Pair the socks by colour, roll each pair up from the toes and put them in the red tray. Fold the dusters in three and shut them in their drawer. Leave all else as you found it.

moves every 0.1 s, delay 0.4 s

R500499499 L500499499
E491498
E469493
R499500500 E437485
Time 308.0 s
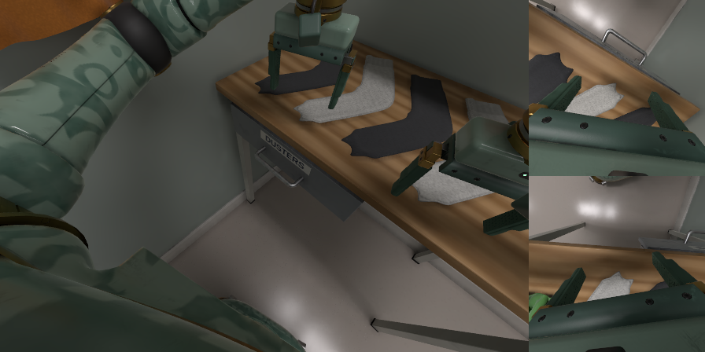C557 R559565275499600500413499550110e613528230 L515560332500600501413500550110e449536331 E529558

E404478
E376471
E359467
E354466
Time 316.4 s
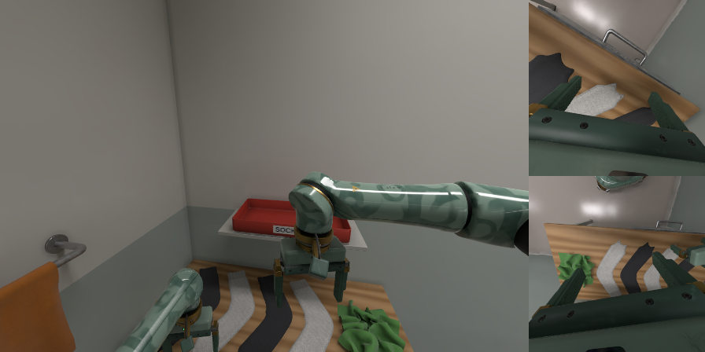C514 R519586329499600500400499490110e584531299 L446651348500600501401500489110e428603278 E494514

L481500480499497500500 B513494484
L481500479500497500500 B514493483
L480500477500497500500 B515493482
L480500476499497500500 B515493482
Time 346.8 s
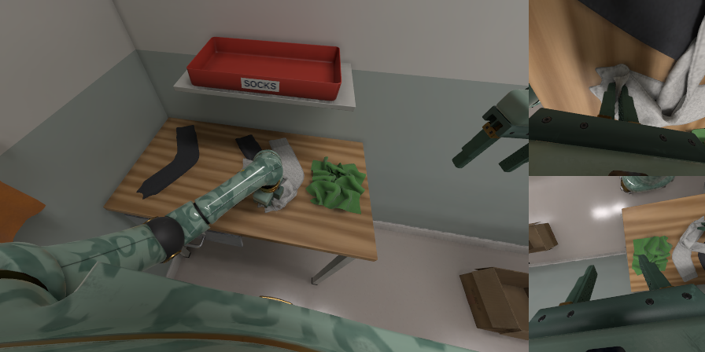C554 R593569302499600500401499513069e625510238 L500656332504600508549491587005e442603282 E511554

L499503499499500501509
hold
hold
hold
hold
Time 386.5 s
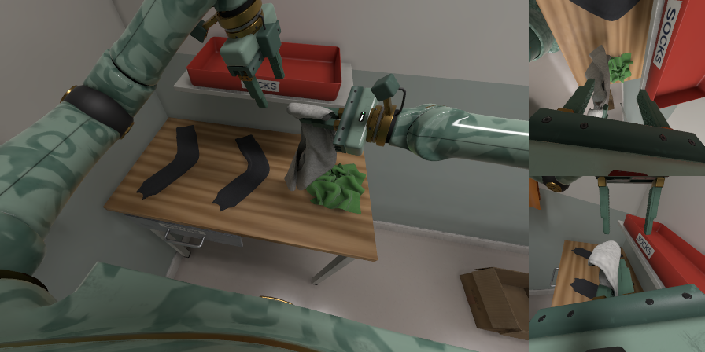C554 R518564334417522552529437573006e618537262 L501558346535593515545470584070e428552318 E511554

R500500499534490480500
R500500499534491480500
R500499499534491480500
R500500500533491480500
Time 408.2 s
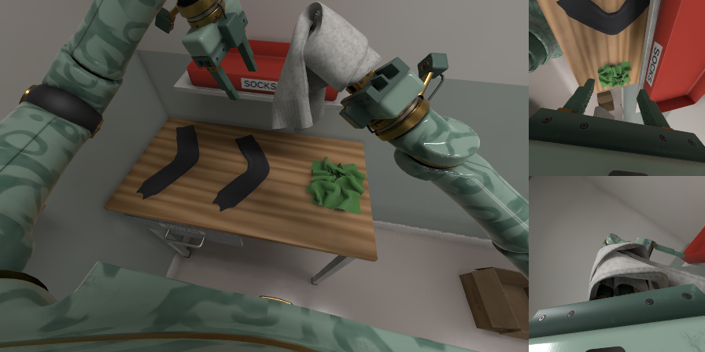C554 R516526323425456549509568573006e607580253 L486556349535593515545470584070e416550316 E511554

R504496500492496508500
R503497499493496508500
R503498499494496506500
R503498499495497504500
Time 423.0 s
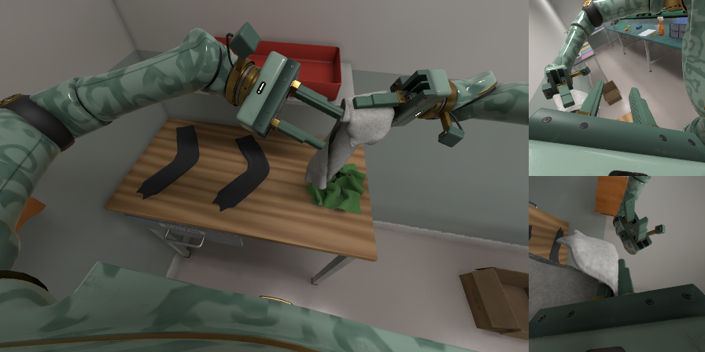C554 R538553327400501495501408461006e614526266 L523548305590516460456534417042e404553311 E511554

L500510520451483504500e493501496
L498512518457485503500
L497511515465488501500
L497510512473490500500
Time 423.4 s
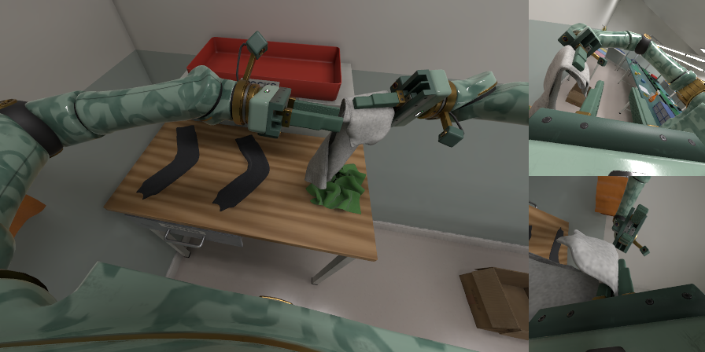C554 R538553327400500495501408461006e614527266 L526550313598501482485448416042e401554309 E511554

L498508509481493501500
L499505505490496501500
L499501501497498500500
hold
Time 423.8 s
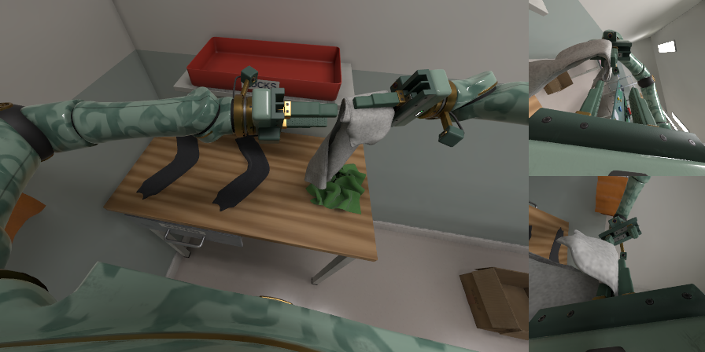C554 R538553327400500495501408461006e614527266 L525554319600499501499412453042e398554308 E511554

L500499499500500500500
hold
L500500500
R499499500
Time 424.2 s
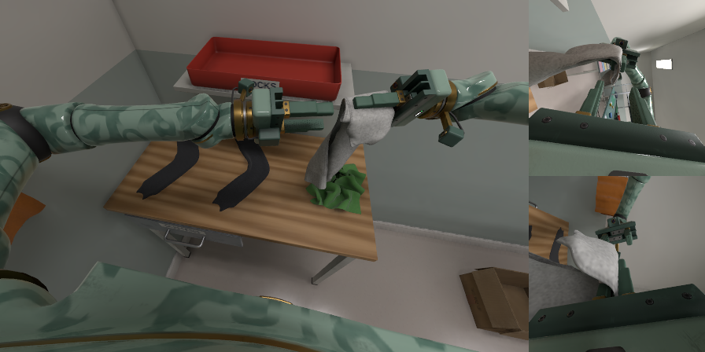C554 R538553327400500495501408461006e614527266 L524556321600500505502408461042e398554308 E511554

R497499500
R495498499
R495497499
R495497499
R494498499499500500500
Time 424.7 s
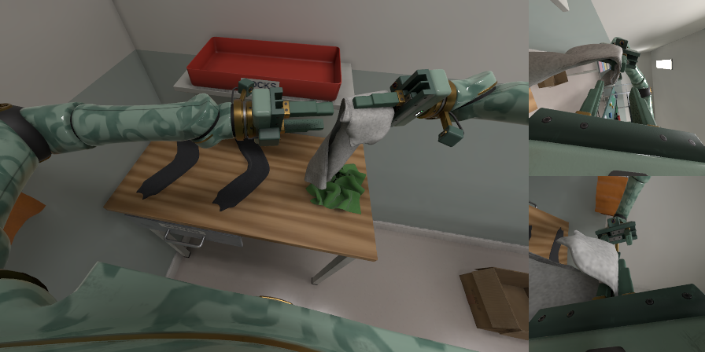C554 R538553327400501495501408461006e614527267 L524556321600500505502408462042e398554308 E511554

R494498499
R494498499
R494498499
R494498499 L500499499
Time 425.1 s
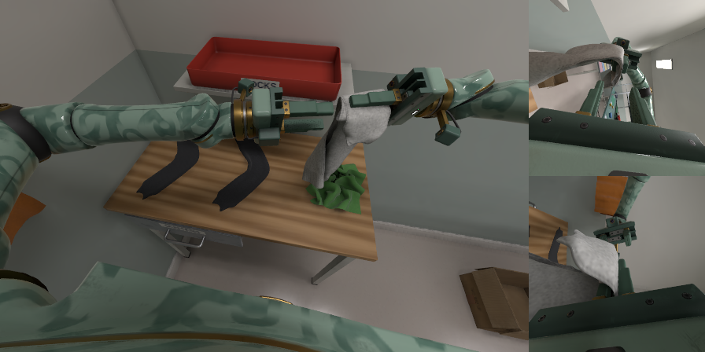C554 R535552327400500495502408461006e613526267 L524556321600500505502408462042e398554308 E511554

R494498499
R494498499
R495498499
R495499499
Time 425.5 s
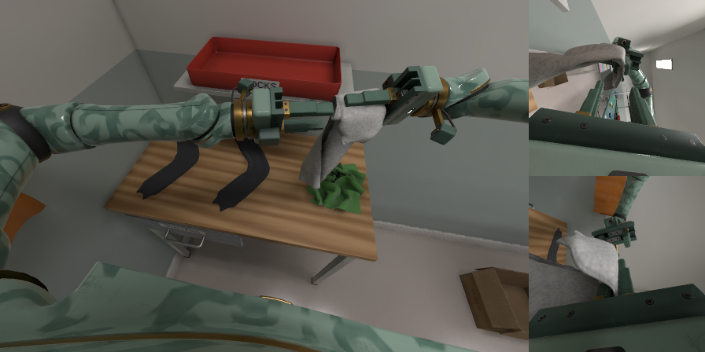C554 R533552327400500495502408462006e613526268 L524556321600500505502408462042e398554308 E511554

R494500499
R494500499
R494499499
R494499499
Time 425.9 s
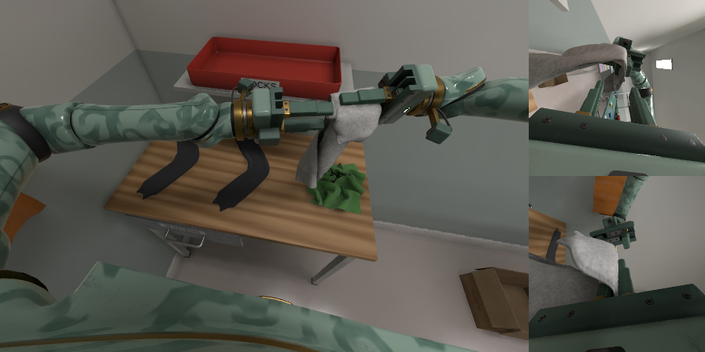C554 R531551327400500495502408462006e612525268 L524556321600500505502408462042e398554308 E511554

R494500499
R494500499
R494500499
R494499499
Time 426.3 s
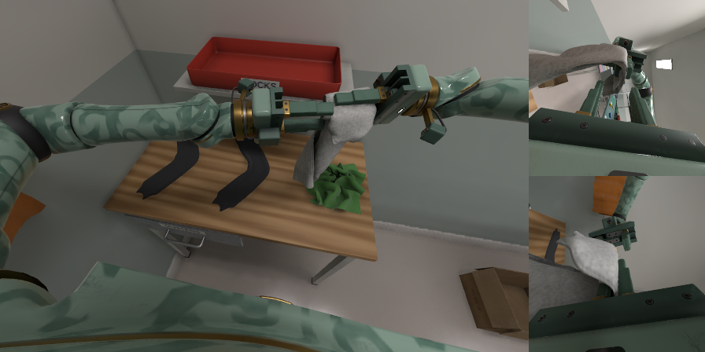C554 R528551326400500495502408462006e612525269 L524556321600500505502408462042e398554308 E511554

R494499499
R494500499
R494500499
R494499498
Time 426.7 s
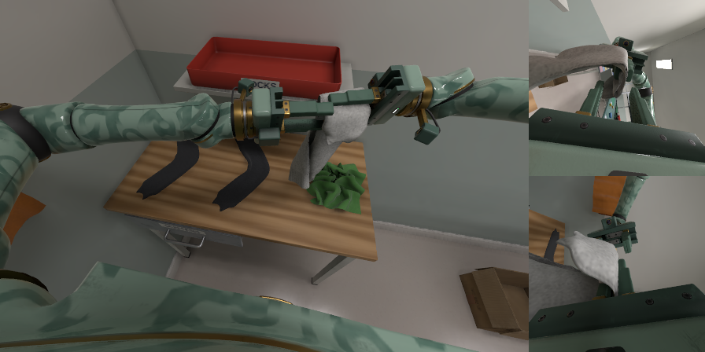C554 R525551326400500495502408462006e611525270 L524556321600500505502408462042e398554308 E511554

R494499498
R494500499
R494500499
R494500499
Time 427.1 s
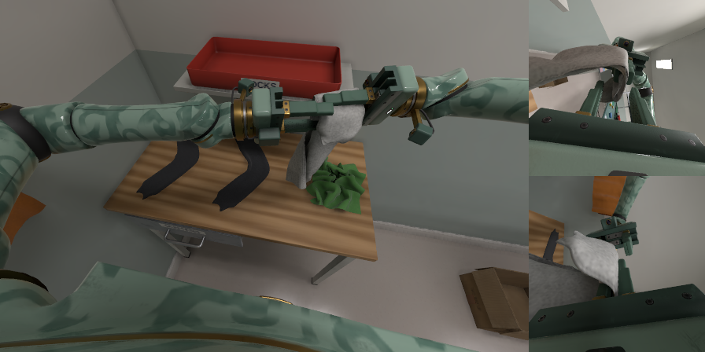C554 R523551326400500495502408462006e610525270 L524556321600500505502408462042e398554308 E511554

R494500499
R494500499
R494500499
R495500499
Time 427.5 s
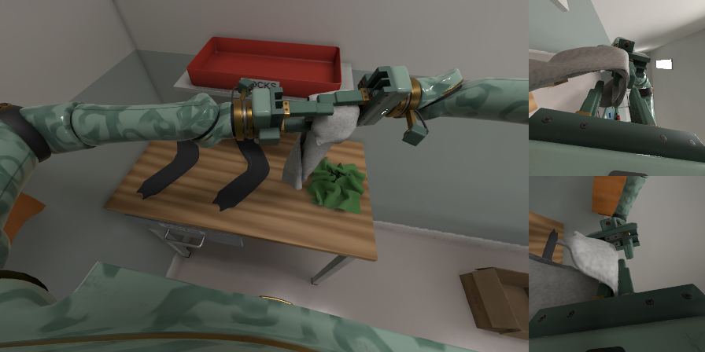C554 R520551326400500495502408462006e609525271 L524556321600500505502408462042e398554308 E511554

R495500499
R494500499
R494500499
R494500499
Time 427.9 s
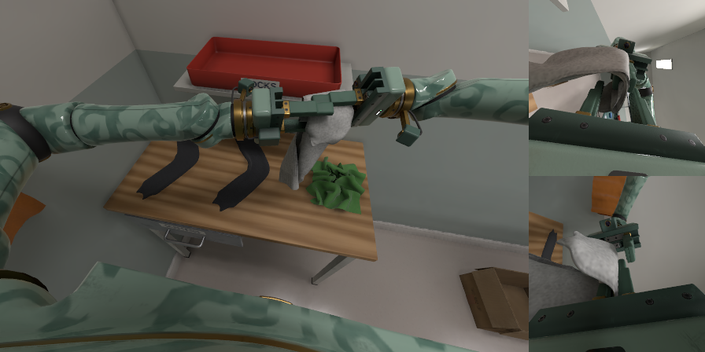C554 R518551326400500495502408462006e608526272 L524556321600500505502408462042e398554308 E511554

R494500499
R494500499
R495500499
hold
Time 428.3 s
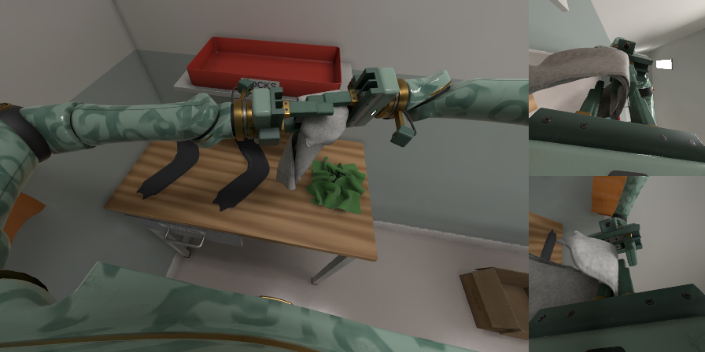C554 R516552326400500495502408462006e608526273 L524556321600500505502408462042e398554308 E511554

hold
hold
hold
hold
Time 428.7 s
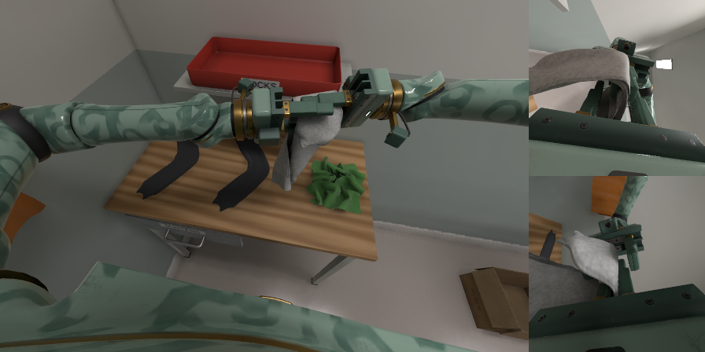C554 R514552326400500495502408462006e607526274 L524556321600500505502408462042e398554308 E511554

hold
hold
hold
hold
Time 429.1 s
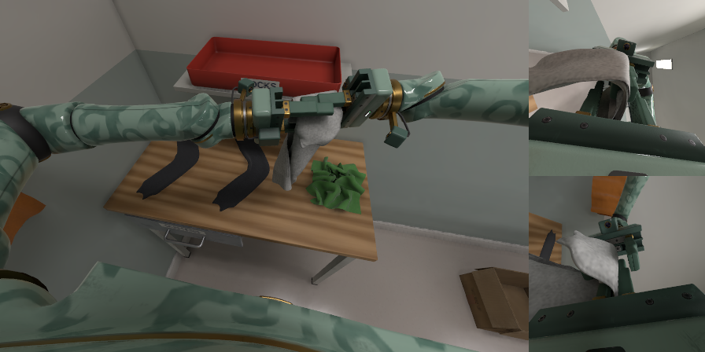C554 R514552326400500495502408462006e607526274 L524556321600500505502408462042e398554308 E511554

hold
hold
hold
hold
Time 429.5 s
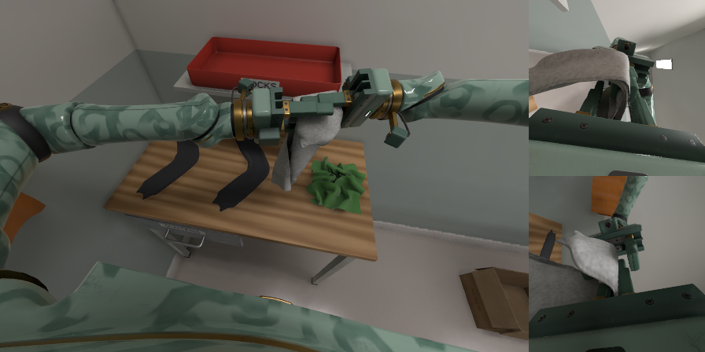C554 R514552326400500495502408462006e607526274 L524556321600500505502408462042e398554308 E511554

hold
L500500499500500500497
R500500500
R500501500 L500500499500500500497
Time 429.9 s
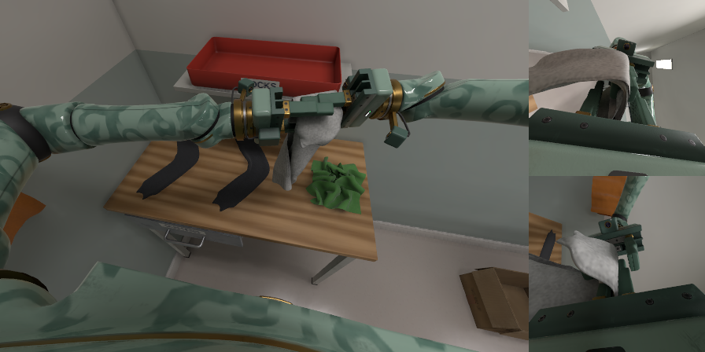C554 R514552326400500495502408462006e607526274 L524556321600500505502408462042e398554308 E511554

R500502500
L500499500500500500497
hold
L500499500500500500497
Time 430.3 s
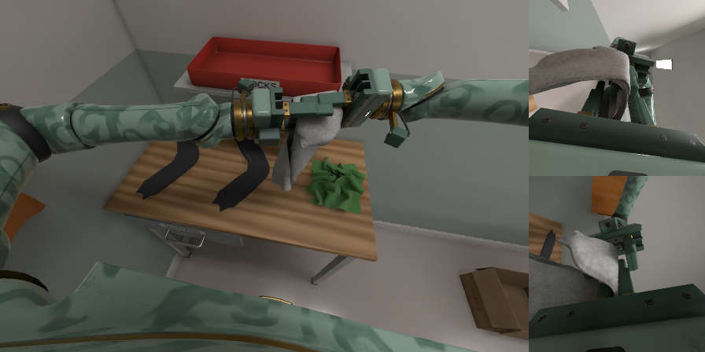C554 R514552326400500495501408462006e607526274 L524556321600500505502408462036e398554308 E511554

hold
L500500499500500500497
hold
L500500499500500500497
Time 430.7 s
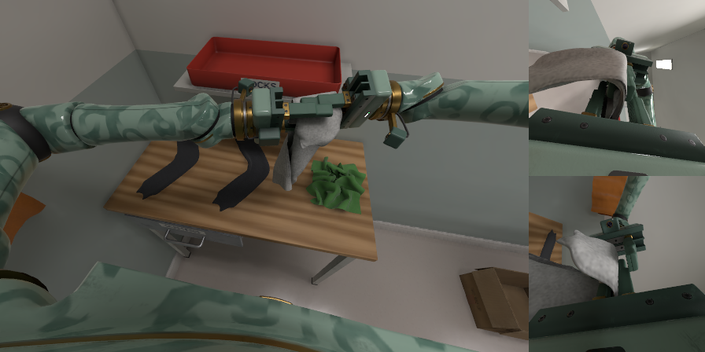C554 R514553326400500495501408462006e607526274 L524556321600500505502408462030e398554308 E511554

hold
L499500499500500500497
hold
L500500499500500500497
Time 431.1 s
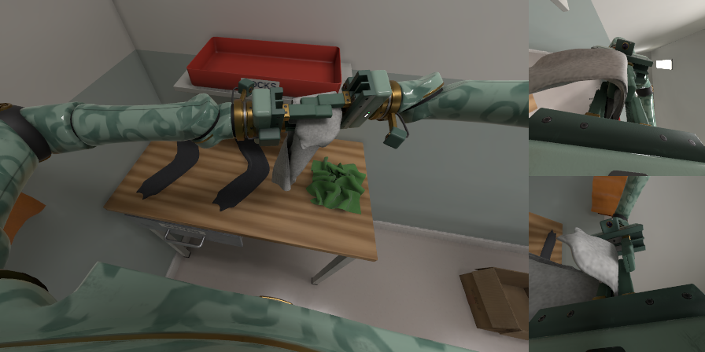C554 R514553326400500495501408462006e607526274 L525556321600500505502408462024e398554308 E511554

hold
L500500500500500500497
hold
L499499500500500500497
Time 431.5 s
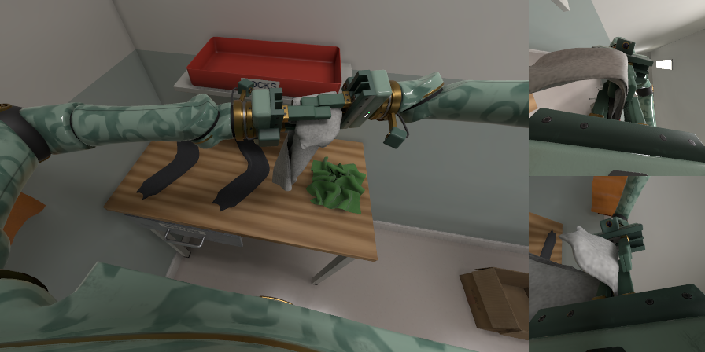C554 R514553326400500495501408462006e607526274 L524556321600500505502408462018e398554308 E511554

hold
L500499499500500500497
hold
L500500499501500500497
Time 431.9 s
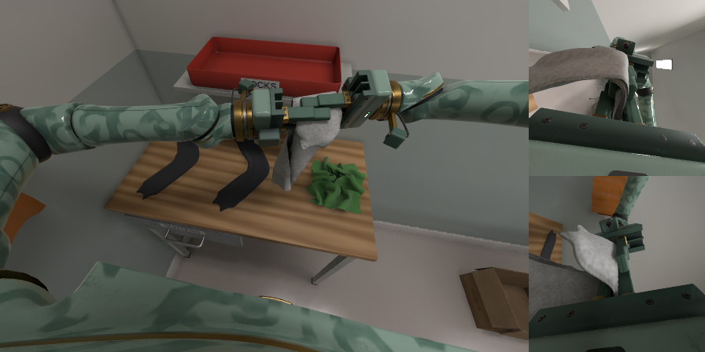C554 R514553326400500495501408462006e607526274 L524556321600500505502408462012e398554308 E511554

hold
L500500500500500500500
hold
hold
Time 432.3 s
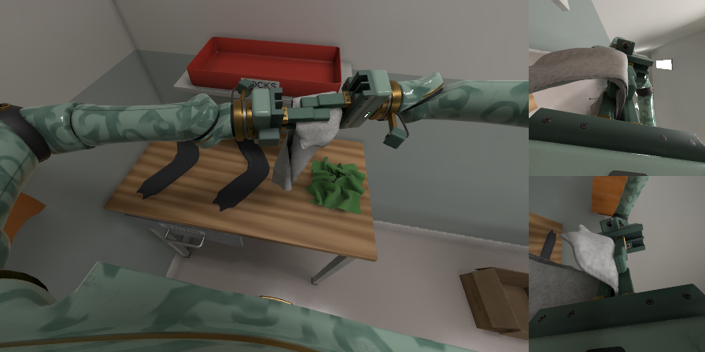C554 R514553326400500495502408462006e607526274 L524556321600500505502408461006e398554308 E511554

L500500500500500500507
hold
hold
hold
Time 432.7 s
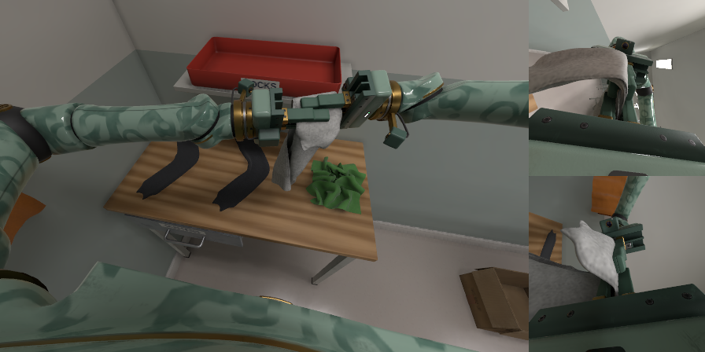C554 R514553326400500495502408462006e607527274 L524556321600500504502408461006e398554308 E511554

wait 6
R500499499500501500514
hold
R500500500500500500500 L500499499
hold
hold
R500501500
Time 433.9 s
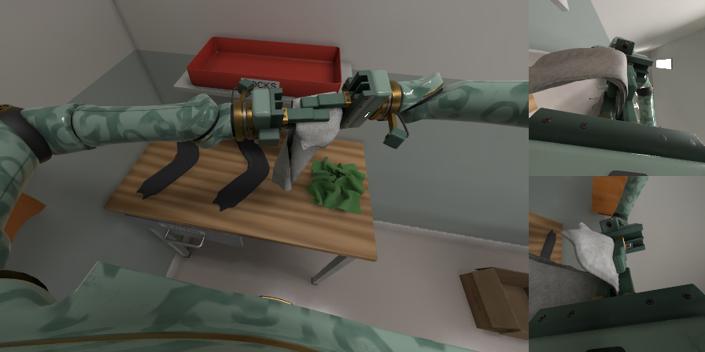C554 R514553326400500496501408462020e607526274 L524556321600500504502408461006e398554308 E511554

R500502500
R503502501
R506501501
R510500501
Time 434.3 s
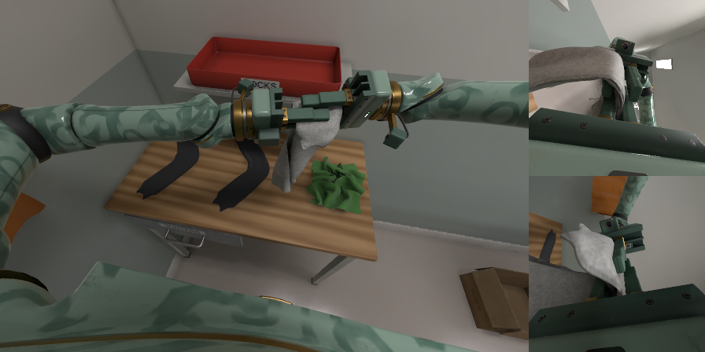C554 R514553326400500495502408462020e607527274 L524556321600500504502408461006e398554308 E511554

R512500501
R515500501
R516500501
R518500501
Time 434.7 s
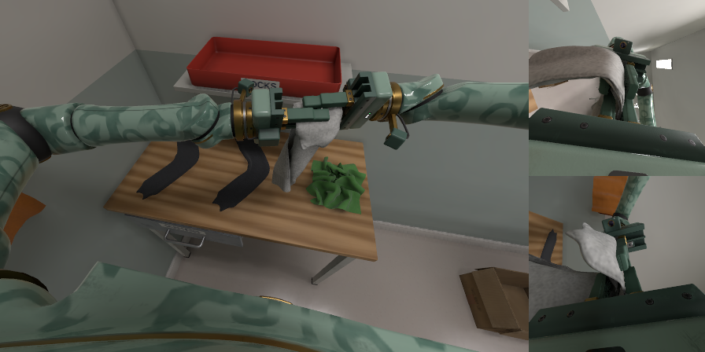C554 R516554326400500495502408462020e607527273 L524556321600500504502408461006e398554308 E511554

R519500501
R520500501
R520500501500500500505e505497494
R520500500502499498500
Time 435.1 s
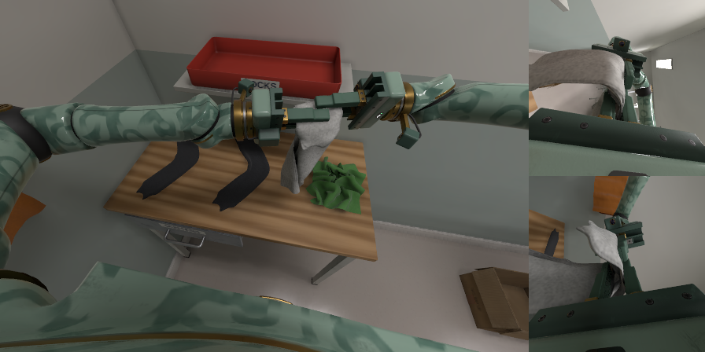C554 R522554327400500495501408462020e610527271 L524556321600500504502408461006e398554308 E511554

R519500499504497495505
R519500499507495491500
R518500499510494488506
R515500498511493487500
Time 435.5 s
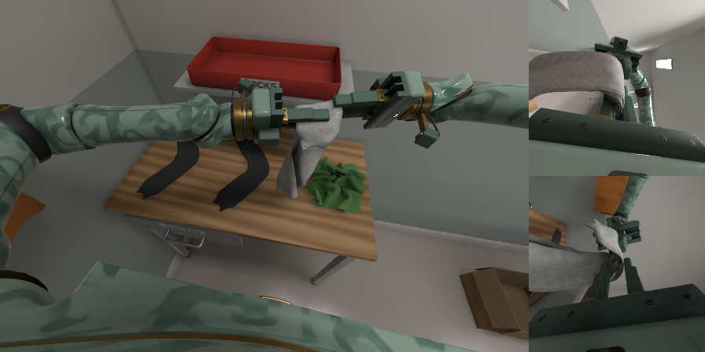C554 R531554327400501496501408461025e612526269 L524556321600500504502408461006e398554308 E511554

R512500498510493487504
R509500498510493487500
R507501498511493487504
R506501498511493487500
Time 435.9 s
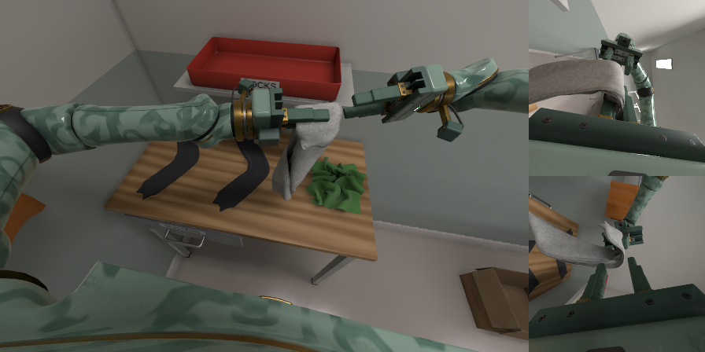C554 R538554327402515490492413451036e612522268 L524556321600500504502408461006e398554308 E511554

R506501498510493487504e497490499
R506501498510493487500e497492500
R507501499511493488504
R507500499511493488500
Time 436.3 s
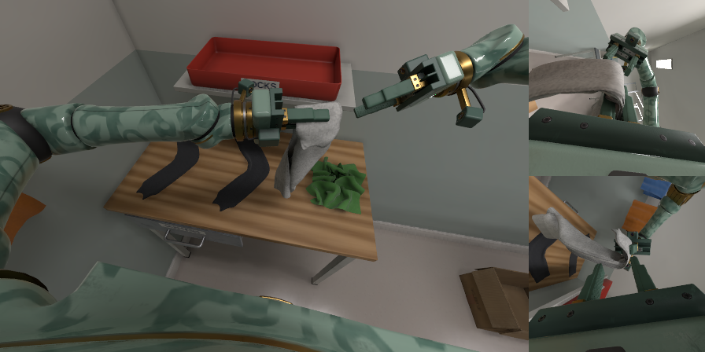C554 R542555326408536484481424437044e610515268 L524556321600500504502408461006e398554308 E511554

R506500499510493487505
R506500498510493487500
R506500498511493487504
R506500499511493487500
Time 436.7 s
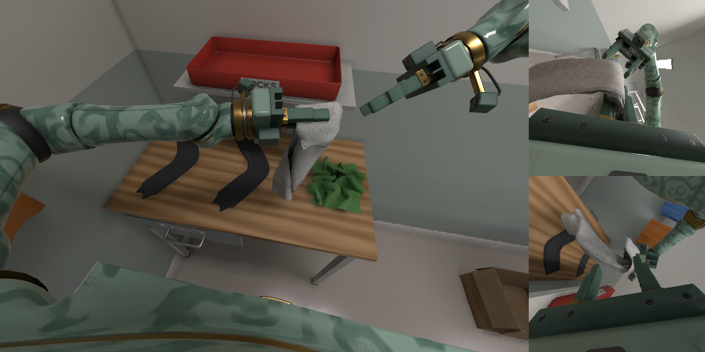C554 R545555325418554483476439425052e608510267 L524556321600500504502408462006e398554308 E511554

R506501500511494487504e499491496
R506500499510494487500e500492495
R506500499510493487504e497488495
R506500499511493487500
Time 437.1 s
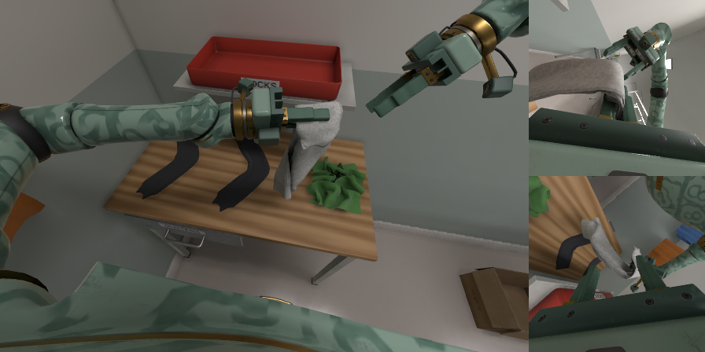C554 R547555325432571485473456414061e606504266 L524556321600500504502408461006e398554308 E511554

R505499499511493487504
R505499499510493487500
R505499499510493487505
R505499500510494488500
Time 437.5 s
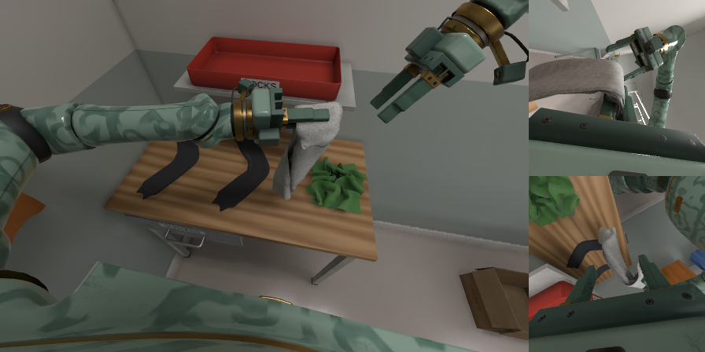C554 R549556325448585491475475406069e605500264 L524556321600500504502408461006e398554308 E511554

R504499499511494488504
R504499499510493488500e497490494
R503499499510493488503
R503499499509494489500
